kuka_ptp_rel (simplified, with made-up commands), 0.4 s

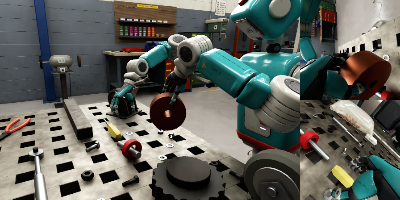R joints -36 125 27 90 125 -31 11, 434 -242 90, -5 27 -96, 100 6 -4, 49, tips 10 2 82, 13 60 83, 2 60 83, -9 61 80, -18 61 71. L joints 94 11 -61 86 97 -79 -58, 357 -85 159, 35 -19 -92, 56 83 4, 38, tips 12 -8 82, 14 -57 84, 2 -56 83, -8 -55 81, -18 -58 72. Torso joints 222. Camera 669 370 315, -46 -85 -27, -88 47 1

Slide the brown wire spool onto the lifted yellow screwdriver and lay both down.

R: PTP_REL {A1 -10.13, A2 5.69, A3 2.38, A4 -9.40, A5 -1.29, A6 4.45, A7 -3.81}
R: GRIP(48.2)
L: PTP_REL {A1 4.30, A2 -5.10, A3 -1.12, A4 -16.56, A5 0.36, A6 -6.91, A7 -16.72}
L: GRIP(23.4)
L: SET_thumb({thumb_x -1.5, thumb_y 0.5, thumb_z 0.2})
L: SET_index({index_x -0.1, index_y 1.2, index_z -0.8})
